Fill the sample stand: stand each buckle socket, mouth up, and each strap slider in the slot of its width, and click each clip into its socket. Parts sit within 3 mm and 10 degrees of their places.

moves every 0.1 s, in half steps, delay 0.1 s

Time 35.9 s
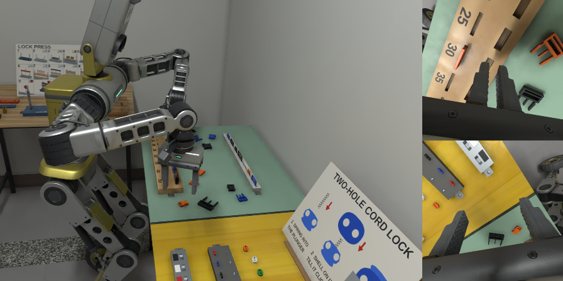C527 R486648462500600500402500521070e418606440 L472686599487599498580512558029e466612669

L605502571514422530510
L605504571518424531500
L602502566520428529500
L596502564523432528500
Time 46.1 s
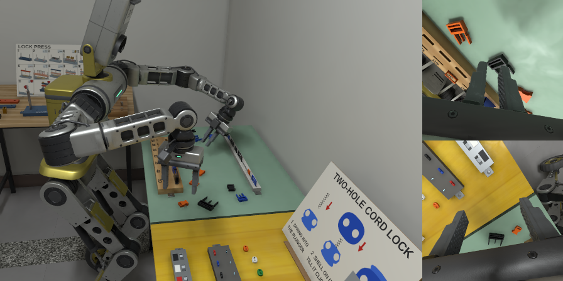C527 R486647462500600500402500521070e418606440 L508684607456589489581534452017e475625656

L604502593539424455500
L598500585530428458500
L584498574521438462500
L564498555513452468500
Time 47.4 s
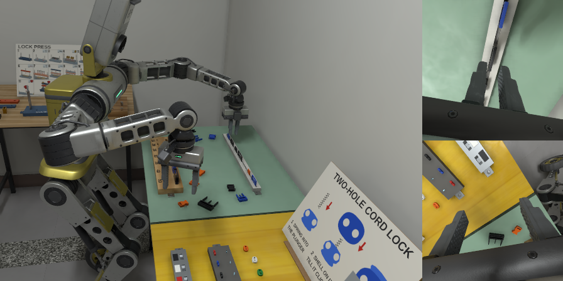C527 R486647462500600500402500521070e418606440 L535685631500600500598500522017e471621663

L500550500e503516495
L500544500e504510493
L502528500e503512495
L500514500500500500500e500508498
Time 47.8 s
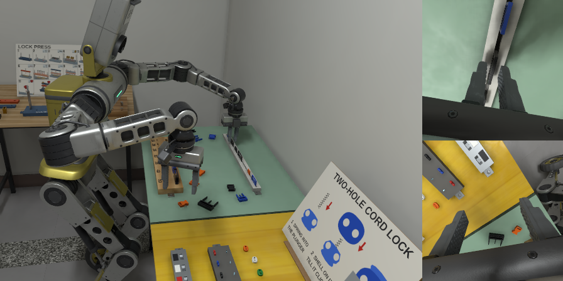C527 R486647462500600500402500521070e418605440 L535693631500600500598500521017e472624662

hold
hold
hold
L500500500500500500483
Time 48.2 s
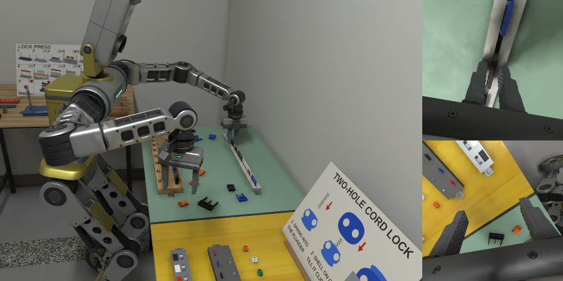C527 R486647462500600500402500521070e418606440 L535695631500600500598500521017e472624662

hold
hold
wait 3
L500486500
L500470500
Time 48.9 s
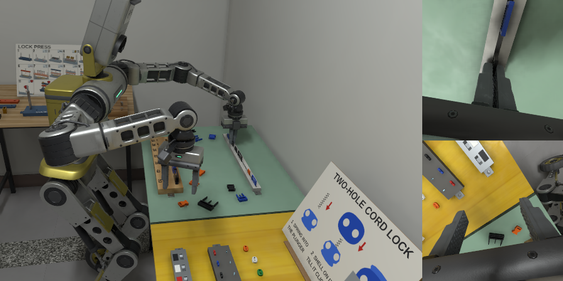C527 R486647462500600500402500521070e418606440 L535695631500600500598500521003e471624662

L497452497
L488446491500500502500
L469454475499500504500
L448470460498500508500
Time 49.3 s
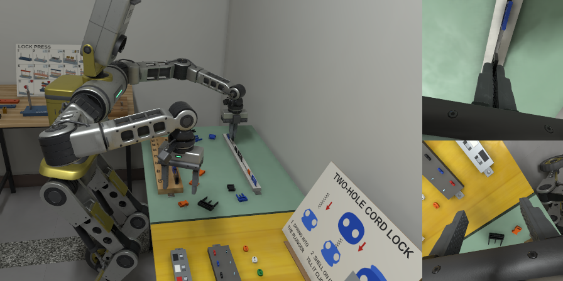C527 R486647462500600500402500521070e418606440 L533685629500600500598500521003e470619664

L425482442496500509500
L407486430493500511500
L397490422495500513500
L391492418495500513500e497494503
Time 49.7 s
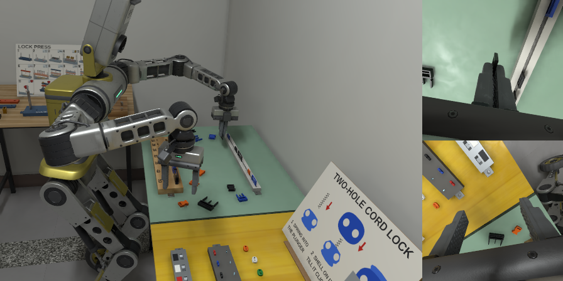C527 R486647462500600500402500521070e418606440 L516681617493600497597507521003e468618668

L390496416493500513500e500494500
L390498416493500515500
L390504416495500515500
L392506414495500513500
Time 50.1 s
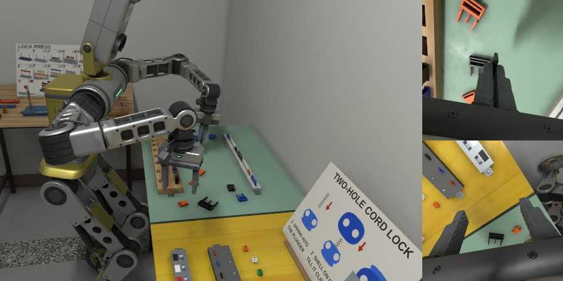C527 R486647462500600500402500521070e418605440 L493680599484598493596517521003e469618666

L392508416493500513500
L395512419493500513500e525512461
L409514431493500511500
L427516443496500509500
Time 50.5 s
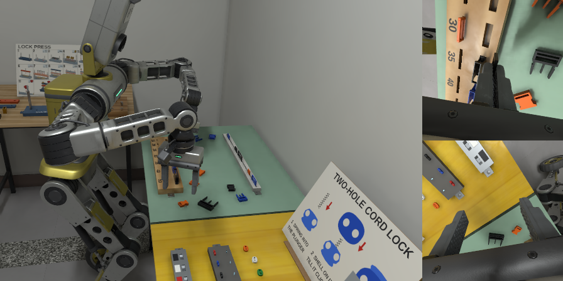C527 R486648462500600500402500521070e418606440 L470682582475596490594526520003e474620658

L449522460496500507500
L468528477
L486524489
L495518497
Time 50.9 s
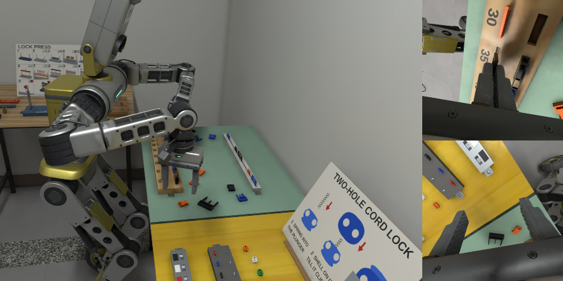C527 R486647462500600500402500521070e418605440 L460687575471595488593530519003e476624653

hold
hold
L502500500
hold
hold
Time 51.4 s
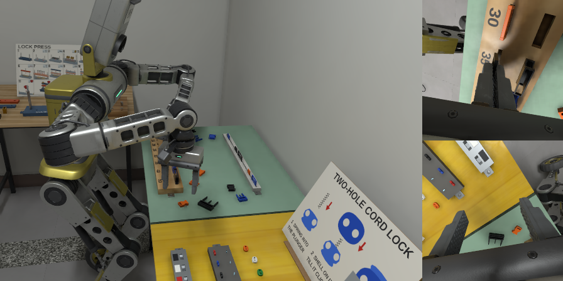C527 R486647462500600500402500521070e418605440 L460689575472595488593530519003e476625653

L502504500
L502510498
L500512498500500502500
L500510500
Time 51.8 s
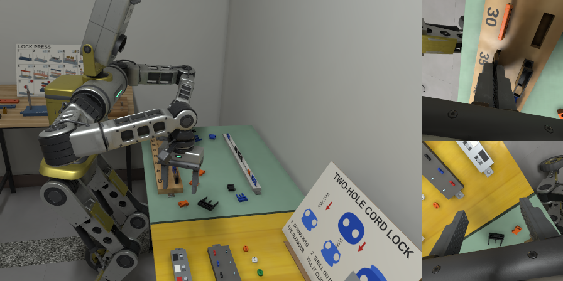C527 R486647462500600500402500521070e418606440 L460690575471595488593531519003e476626653

L500506500
L502504500
L503504505
L502502509500500498500
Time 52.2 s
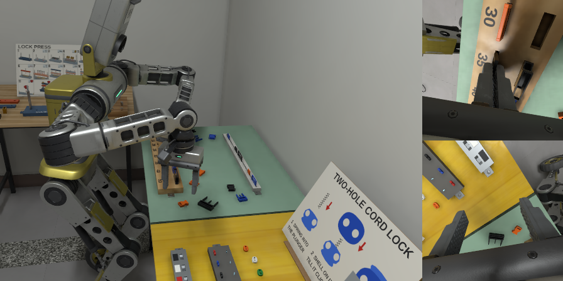C527 R486647462500600500402500521070e418606440 L461691575471595488593531519003e476627653

L501502506505500489500
L500502502509500477500
L500504500514500472500
L498504500515500471500
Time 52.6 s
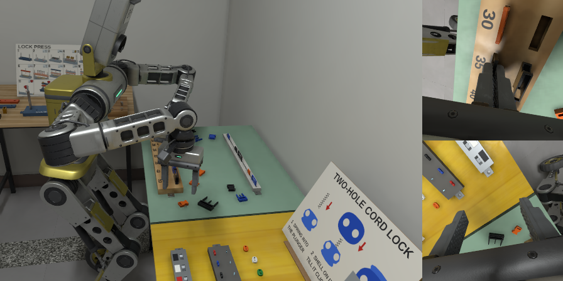C527 R486647462500600500402500521070e418605440 L460692575483598493596518521003e477624650

L498504500512500472500
L498504498509500477500
L498506498507500487500
L498508498
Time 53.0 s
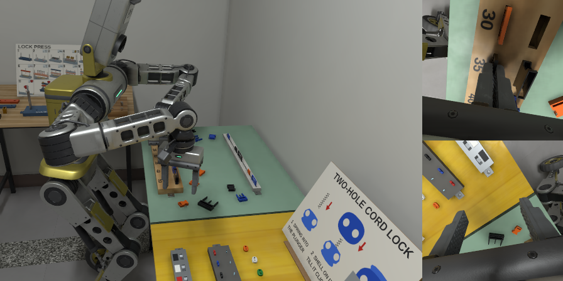C527 R486647462500600500402500521070e418606440 L460693575500600500598500521003e480622643

hold
hold
hold
L500500500500500500510
L500500500500500500508
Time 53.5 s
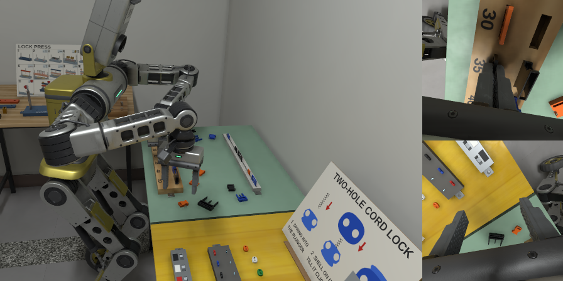C527 R486647462500600500402500521070e418605440 L460693575500600500598500521003e480622642

L500490500e500488498
L500478500e500480498
L500468500500498500500
L502464500498494500500
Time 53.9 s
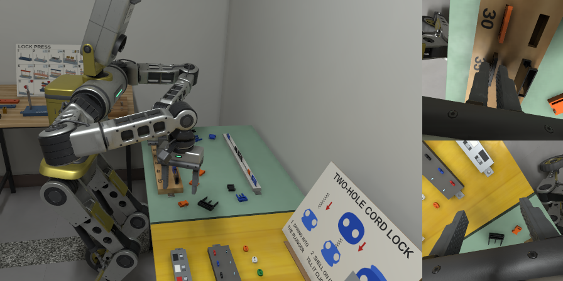C527 R486648462500600500402500521070e418606440 L460690575500600500598500522011e480619642

L510472500498484502500
L520484500495470505500
L533490499492450508500
L543490499489432512523
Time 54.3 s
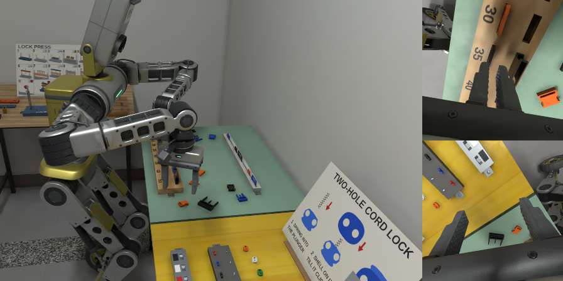C527 R486647462500600500402500521070e418606440 L463685575498600497593503537011e479618647

L554488498489418514500
L558488499488412518500
L560488499489410522500e487502532
L560486499492410525500e488504524
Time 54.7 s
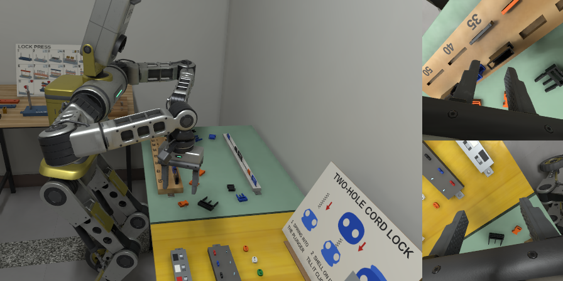C527 R486647462500600500402500521070e418606440 L474683574491599485554517582034e476620655

L560484497494410527500e493504515
Re498496500 L560486499495410530500
L560486499497412532500
L558486499498414536500
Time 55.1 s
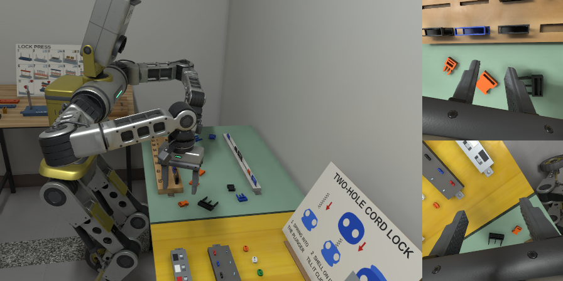C527 R486647462500600500402500521070e418605440 L487679574484595473487525596034e474620657

L558488499500416539500
L558486499501420539500
L549488499502430535500
L539490499502444529500
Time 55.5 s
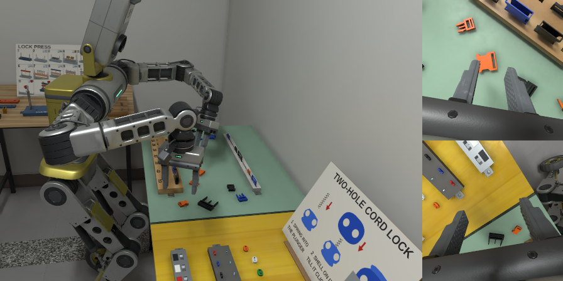C527 R486647462500600500402500521070e418605440 L499676574477590462430512570034e475622656

L527492498502462521500
L516494500501478515500
L508498500501490506500
hold
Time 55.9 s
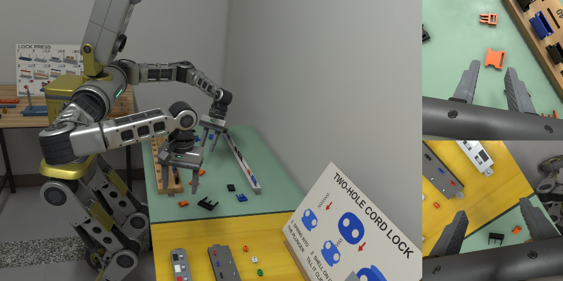C527 R486647462500600500402500521070e418605440 L504675573475587457413500550034e475622655

hold
hold
B500500496
B500500486
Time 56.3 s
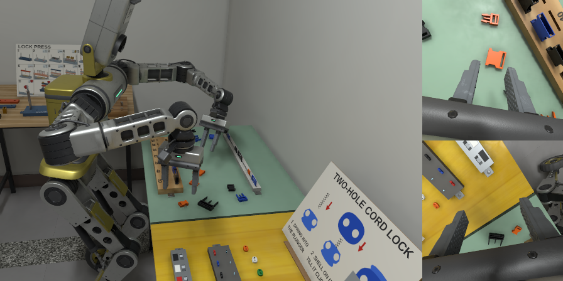C527 R485647462500600500402500521070e418605440 L505675573475587457413500550034e476622655

B500500472
R498500498 B500500457
L498500498 B500500444
R498500498 L499500496 B500500435
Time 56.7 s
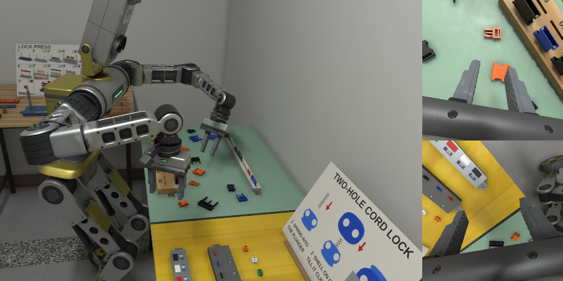C527 R472647452500600500405500532070e403605438 L504675560470587460420500560034e485622645

R498500500 B500500429
R498500500 B500500426
B500500427
B499500432
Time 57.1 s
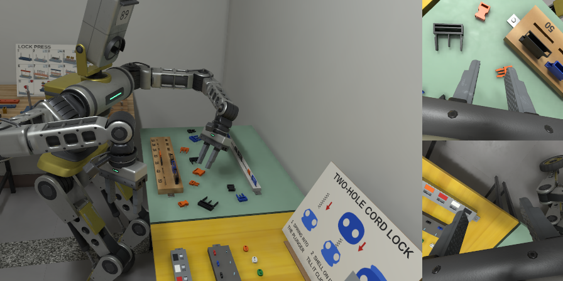C527 R445647438500600500414500552070e374606439 L500675536462587467434500576034e500622623

B500500440
B500500450
R502500500500500500500 L502500500 B500500462
L502500502 B500500477
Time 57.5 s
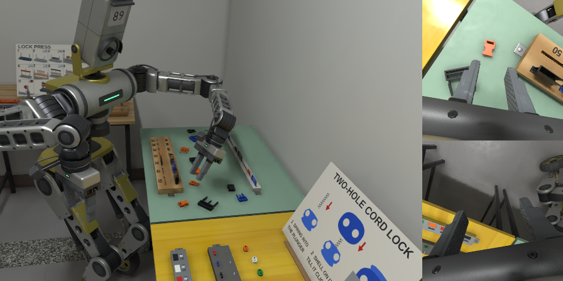C527 R425647431500600500423500564070e355606443 L494675520458587474447500585034e507622606

R502500500
R504500501 L502500502
hold
hold
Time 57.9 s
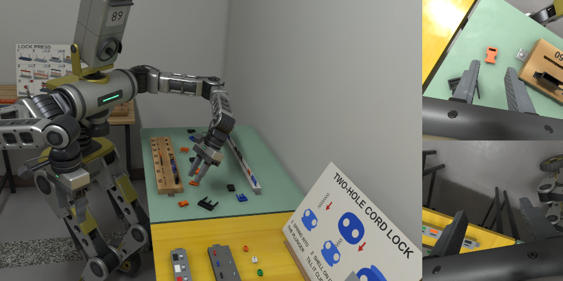C527 R423647431500600500424500565070e354605444 L494675519457587474448500585034e507622605

hold
hold
L500522500
L502546502
L502558502
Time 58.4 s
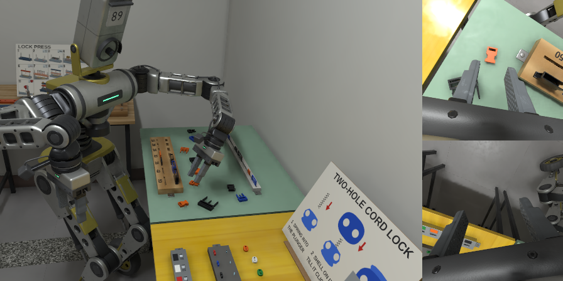C527 R423647431500600500424500565070e353605444 L493678519457587474448500585034e507624605

L502552502500498500500
L500532502
hold
L500502500
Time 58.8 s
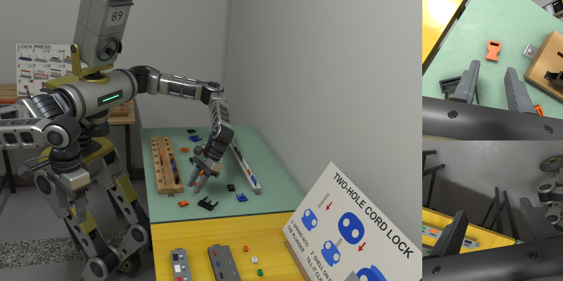C527 R423647431500600500424500565070e353605444 L494687520457587474447500585034e507628605

L500500500
L500500500
L498504498
L495512495
L487526493
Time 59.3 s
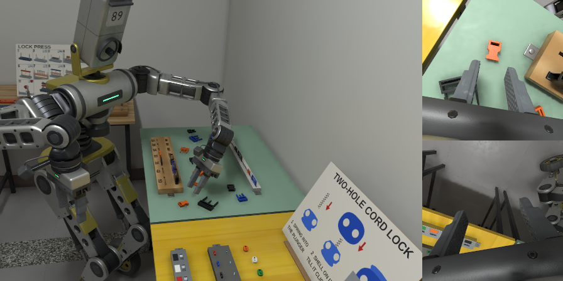C527 R423647431500600500424500565070e353605444 L493688519458587474447500585034e507628604

L482538490500502500500
L478542487
L480540487
L486530491
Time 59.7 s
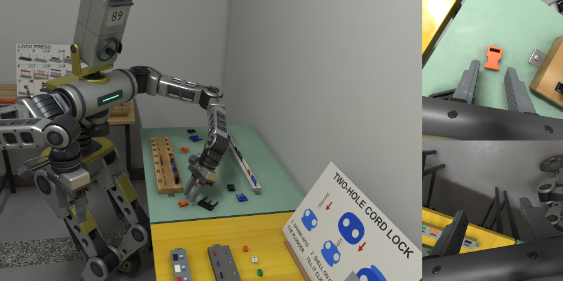C527 R423647431500600500424500565070e353605444 L489696517457587474448500585034e506632601

L491520494
L497508497
hold
hold
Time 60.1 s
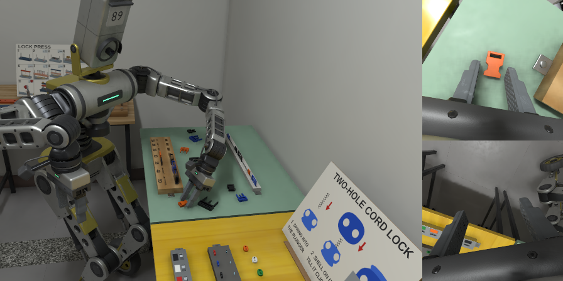C527 R423647431500600500424500565070e353605444 L488699516457587474448500585034e506634600

L500500500500500500466
hold
hold
hold
hold
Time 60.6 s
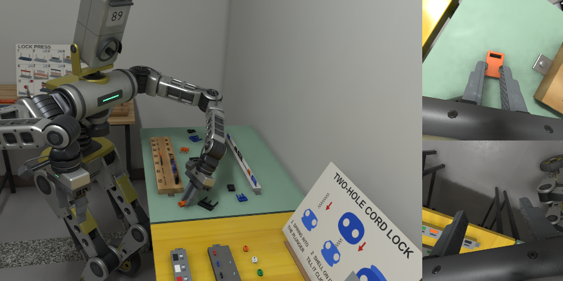C527 R423647431500600500424500565070e353605444 L488699516457587474448500585020e506634600

hold
L502480500
L503458503
L504432509498504500500
L502422519494512499500
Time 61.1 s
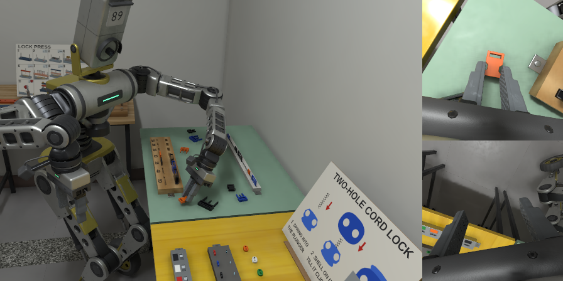C527 R423647431500600500424500565070e353605444 L488691517457587474449501586020e506630602

L496438536487526495500
L488466555479542493500
L479482577470562489500
L473486592460576487500
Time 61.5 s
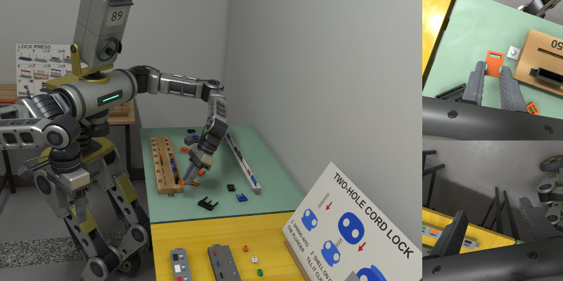C527 R423647431500600500424500565070e353605444 L486681528454585474477517596020e507627614

L469490604454582484500
L468492608452584485500
L470492608450586485500
L470492606448586484500
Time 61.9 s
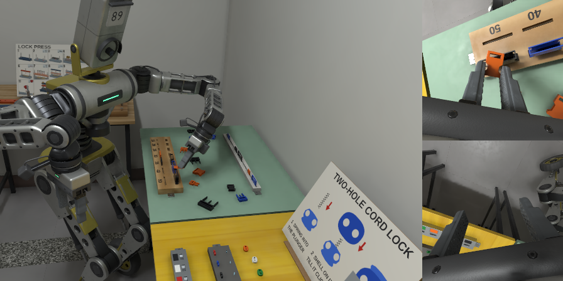C527 R423647431500600500424500565070e353605444 L480679551448582474537548580020e502629636

L468494606446584484500
L468496608444584485500
L468498608442582485500
L470498608442580485500
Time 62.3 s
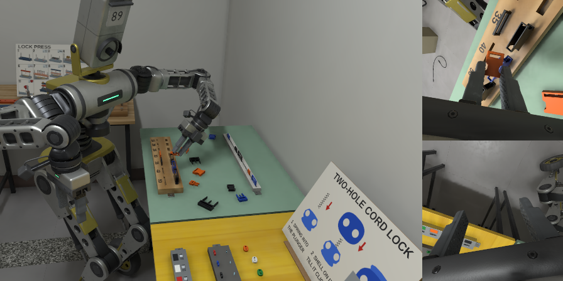C527 R423647431500600500424500565070e353605444 L473678573442577475575563521020e489627657

L470500608440580485500
L470502606438580484500
L471504604438576486500
L471504604438574486500
